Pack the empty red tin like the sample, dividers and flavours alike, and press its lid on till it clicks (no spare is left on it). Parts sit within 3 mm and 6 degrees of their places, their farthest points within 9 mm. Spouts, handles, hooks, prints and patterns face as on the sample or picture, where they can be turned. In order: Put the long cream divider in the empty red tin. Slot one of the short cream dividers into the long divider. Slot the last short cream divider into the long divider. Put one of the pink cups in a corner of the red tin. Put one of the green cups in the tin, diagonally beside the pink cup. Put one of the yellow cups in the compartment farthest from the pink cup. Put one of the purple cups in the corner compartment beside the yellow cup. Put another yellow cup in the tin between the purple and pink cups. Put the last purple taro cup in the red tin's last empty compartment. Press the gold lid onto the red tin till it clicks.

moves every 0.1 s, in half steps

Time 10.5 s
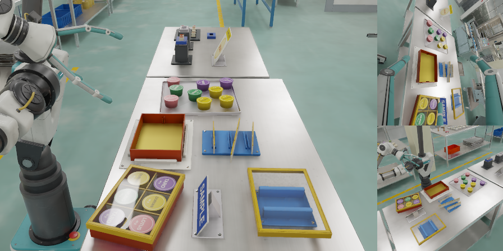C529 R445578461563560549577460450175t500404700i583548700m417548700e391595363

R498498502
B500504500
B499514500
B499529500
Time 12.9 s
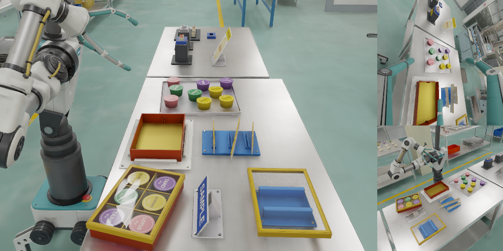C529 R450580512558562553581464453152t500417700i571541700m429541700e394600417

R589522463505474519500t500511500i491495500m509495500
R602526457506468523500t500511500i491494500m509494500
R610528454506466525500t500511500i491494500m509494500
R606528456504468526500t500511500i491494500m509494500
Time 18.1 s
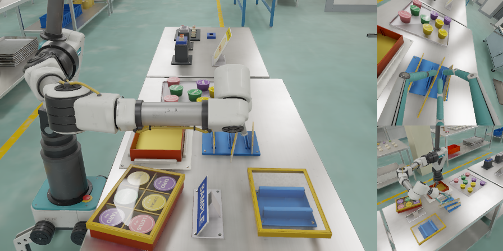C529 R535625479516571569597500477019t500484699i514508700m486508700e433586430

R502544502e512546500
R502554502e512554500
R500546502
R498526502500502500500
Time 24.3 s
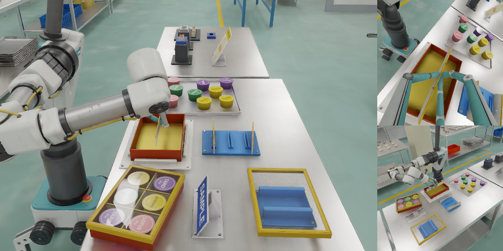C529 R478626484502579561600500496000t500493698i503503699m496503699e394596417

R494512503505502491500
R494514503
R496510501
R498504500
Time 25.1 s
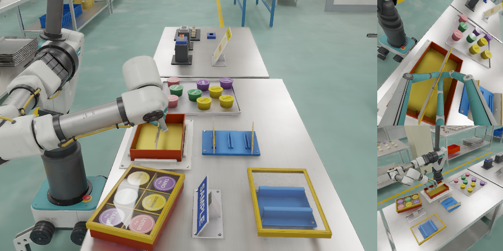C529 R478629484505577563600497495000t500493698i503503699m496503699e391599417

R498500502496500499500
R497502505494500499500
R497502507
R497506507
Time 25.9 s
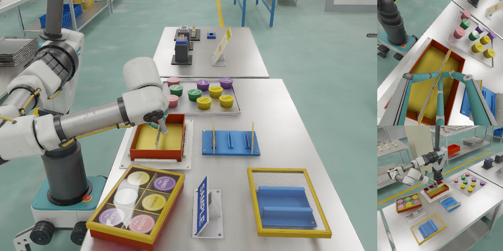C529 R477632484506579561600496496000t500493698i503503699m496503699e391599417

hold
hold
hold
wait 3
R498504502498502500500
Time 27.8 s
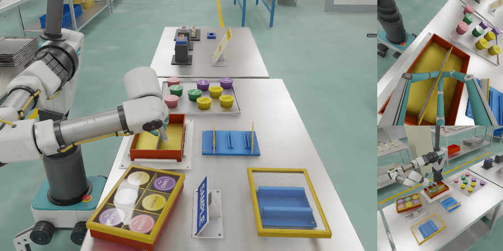C529 R478637484506580560600496495004t500490699i506505699m494505699e389601417

Rt500497500
hold
Rt500499500i504501500m497501500
Rm497501500
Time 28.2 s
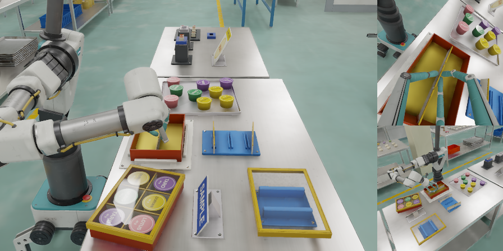C529 R478638484506580560600496495009t500487699i508505699m492505699e389601417

Rt500500501m497501500
hold
Ri501500500
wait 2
R496486503
R496472503t500497500i502501500m498501500
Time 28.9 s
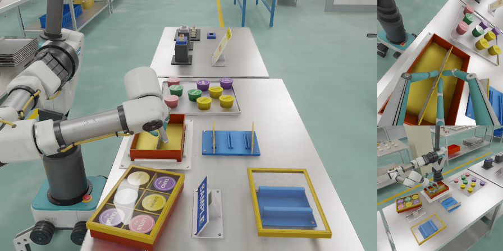C529 R478637484506580560600496495013t500487700i511506699m489506699e389601417

R499446504496500501500i503502500m497502500
R503426504490500502500
R523416506478500504500t500499500
R546422509468500503500e589426512
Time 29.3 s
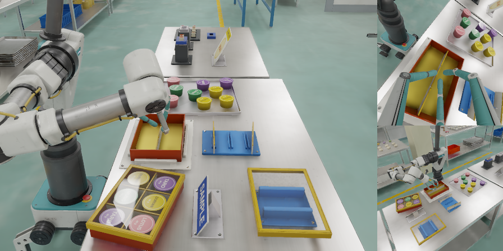C529 R478629484506581558600497495019t500484700i514508699m486508699e394596417

R573446510458500505500e614414526
R593468511454500504500
R603484511452500504500
R607490513452500502500
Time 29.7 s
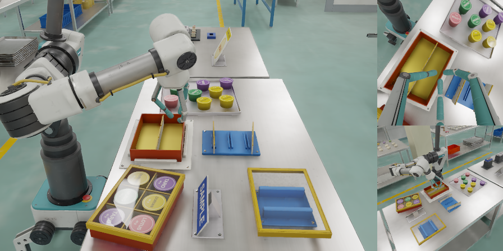C529 R493621484503594534600499496020t500484700i514508699m486508700e414581423

R605494511452500502500
R601496512454500502500e614432579
R593500509460500503500
R580506507470500501500
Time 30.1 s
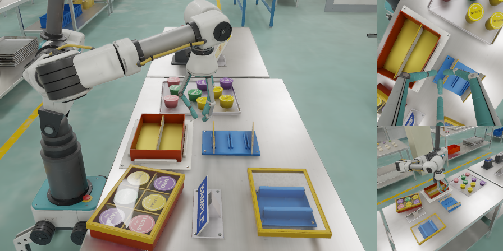C529 R510621483500600508600500496020t500484700i514508699m486508700e434567435

R557512503
R535516502492500499500
R514512500
R504506501
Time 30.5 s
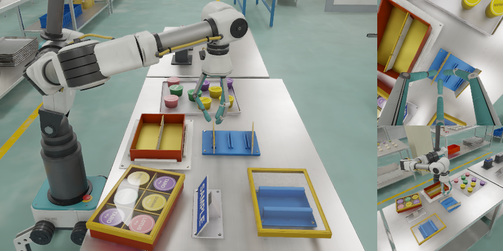C529 R519624483499600500600501496020t500484700i514508699m486508700e441565441

R500498502500500498500
hold
hold
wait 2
R496508503
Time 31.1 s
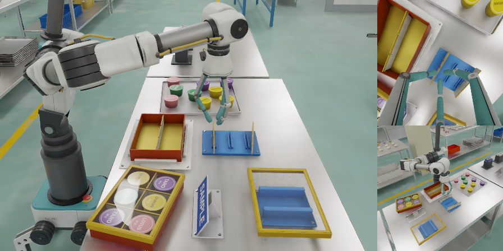C529 R519624483500600500600500496020t500484700i514508699m486508700e441565441

R498522502
R498544502
R500556502
R500554502
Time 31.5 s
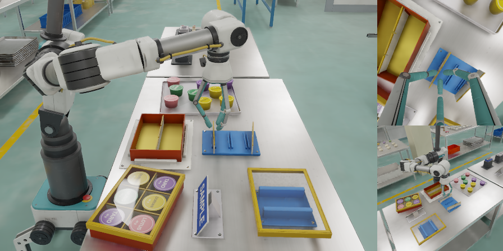C529 R519630483500600500600500496020t500484700i514508699m486508700e441567440

R498542502e503524491
R496524503e501520492
R494512503
R494504503
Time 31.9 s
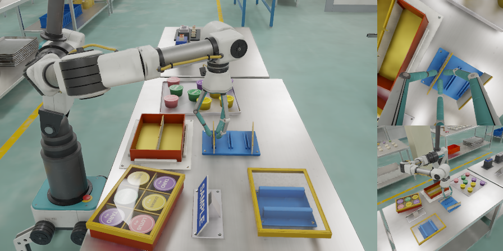C529 R519636483500600500600500496020t500484700i514508699m486508700e441570439

hold
R496498503
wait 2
Rt500506500i496498500m504497500
hold
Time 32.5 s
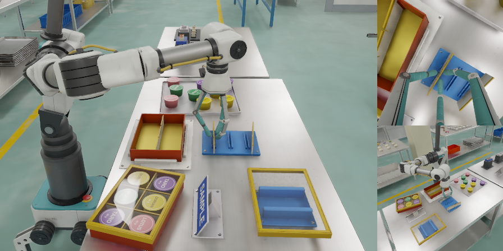C529 R519637483500600500600500496018t500485700i513508699m487508700e441570439

Rt500506500i496498500m504497500
Rt500506500i496497500m504498500
Rt500506500i496498500m504498500
Rt500501500i496497500m501500500
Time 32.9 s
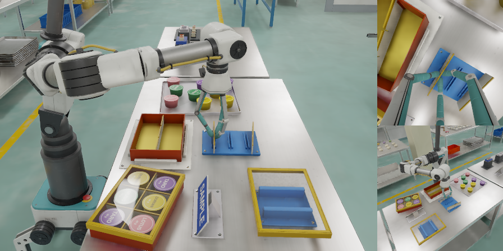C529 R519637483500600500600500496006t500492700i509506700m491506700e441570439

Ri495497499
Rt500503499i499498499m502498499
Rt500516494i486491493m516490493
Rt500528488i473483485m530482484
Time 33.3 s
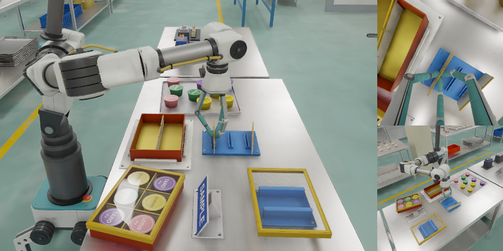C529 R519637483500600500600500496002t500493700i506505699m494505699e441570439

Rt500535482i463476476m537477477
Ri464476477m534477478
hold
Rt500532485i466476478m533476479
Rm533476478
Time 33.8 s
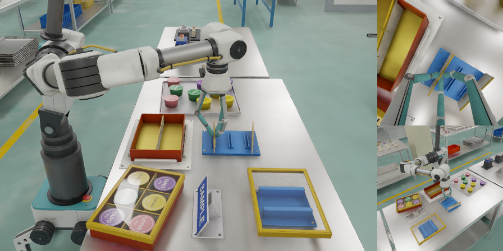C529 R519637483500600500600500496000t500495699i504505698m497505698e441570439

hold
hold
R498486502
R498474502t500532484i466475478m533475478
R498452502500502498500
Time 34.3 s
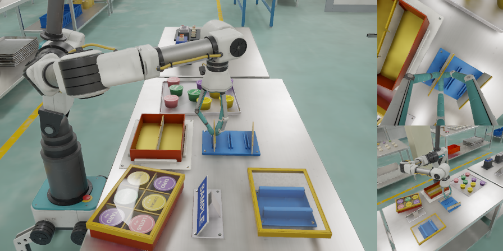C529 R519634483500600500600500496000t500495699i504504698m497505698e441569439

R498436502500506498500
R494432501500518500500i467474478m532474479
R488438500500530500500
R477454498500540500500e489492496
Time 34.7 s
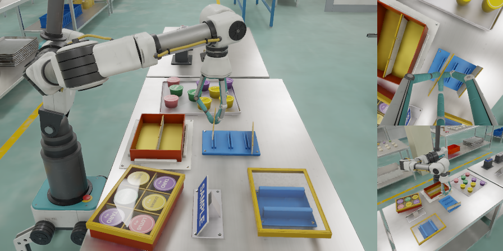C529 R518624483500600500599500485000t500495699i504504698m497504698e440565441

R467466495500544500500
R461476494500546500500
R457484495500546500500
R455490495500546500500i467473478m531473478
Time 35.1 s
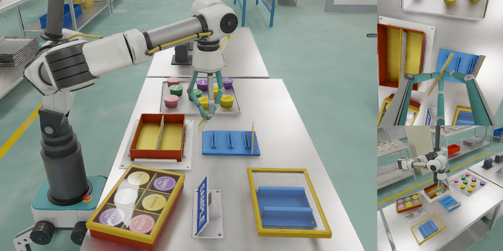C529 R513621482500600500593500462000t500495699i504504698m497504698e436564438

R454494493500548502500
R454496493500548502500
R454496493500548502500e474516478
R454498493498546500500e472518476
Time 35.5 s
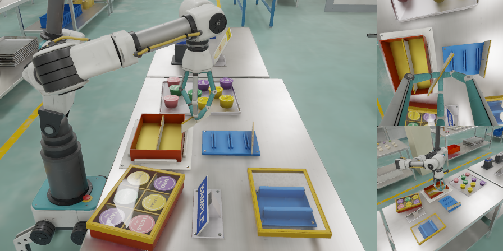C529 R504620480500600500576500435000t500494699i504504698m496504698e430564435

R454498493500546500500i468474478m531473479e468514477
R454496493500546500500e468512479
R454496493500546500500
R454498493500546500500
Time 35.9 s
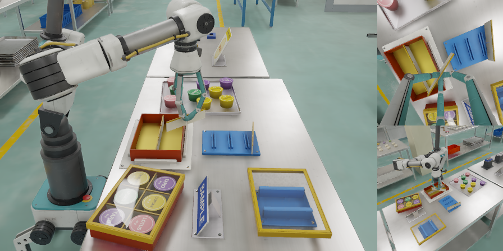C529 R498620479500600500558500419000t500494699i504504698m496504698e425566431

R456498493500546502500i469473479m530473479
R455496495500548502500
R455496495500548500500
R455496495498548500500
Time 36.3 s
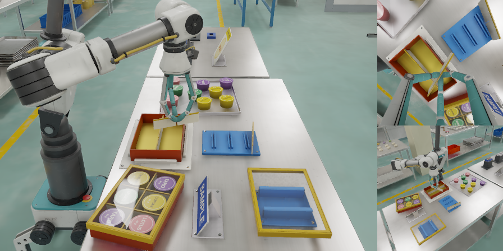C529 R490620478500600500534500406000t500494699i504504698m496504698e419568428

R454498493498546500500
R454498493500544502500
R454502493500542500500i470473479m529473480
R454510493500534500500
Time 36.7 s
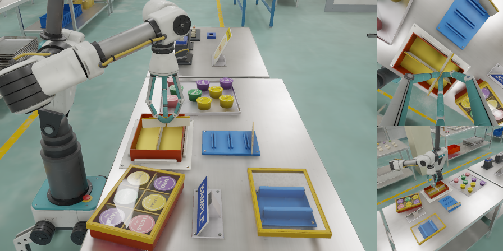C529 R482621476500600500504500400000t500494699i504503698m496504698e413570425

R459518495500524500500
R471526497
R484526499
R494518501500502500500m528472480
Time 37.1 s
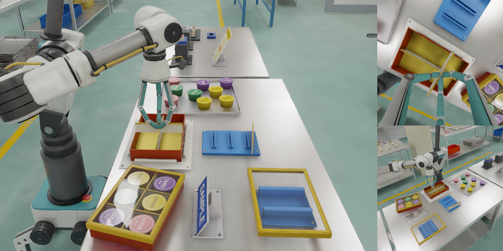C529 R477625475500600500497500400000t500494699i504503698m496503698e409574423

hold
hold
Ri464478477m535478477
hold
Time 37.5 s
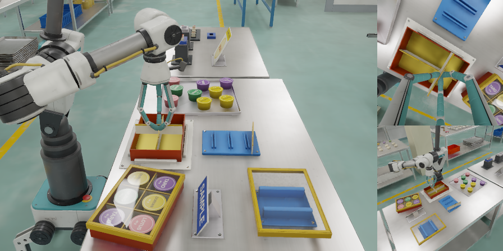C529 R477626475500600500496500400000t500494699i504504698m497504698e409575423

hold
hold
R493504505495500493500
R489512506490498489500
R487514506490498489500e488524490
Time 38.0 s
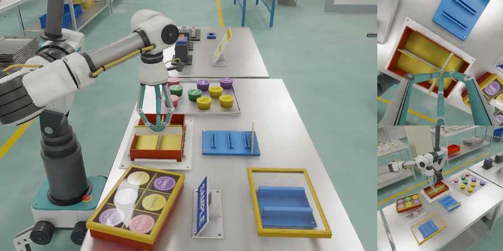C529 R477627475504600497497497400000t500495699i504504698m497504698e408576422

R491510506e495520493
R494506503e495514495
R494500503e493508495
R492498503
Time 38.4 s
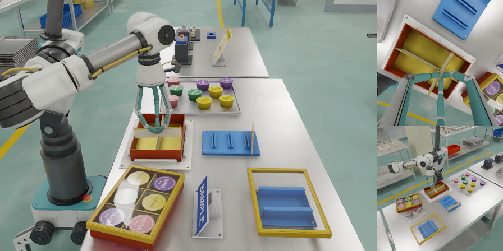C529 R476628475505600496497496400000t500495699i504504698m497504698e408577422

R492498503
R496500503501500504500
R500502502501500506500
R502504502501500508500
